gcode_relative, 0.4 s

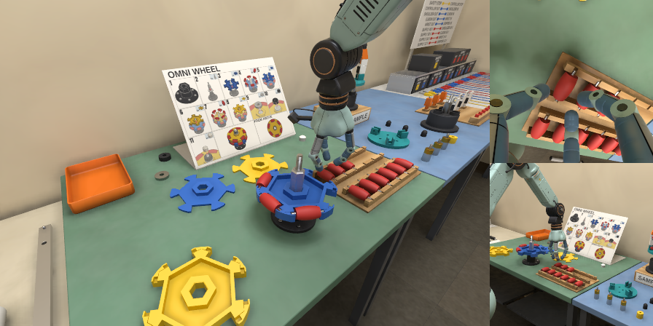R 404 -170 69, -4 -17 -99, -16 -97 17, 31, tips 0 -37 147, 15 8 147, -14 9 147. Base. Camera 183 350 376, 62 -60 -51, -71 -71 -2

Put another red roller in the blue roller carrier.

G91 G1 X-2.0 Y-5.7 Z-34.2 A0.0 B0.0 C0.0 S31.7
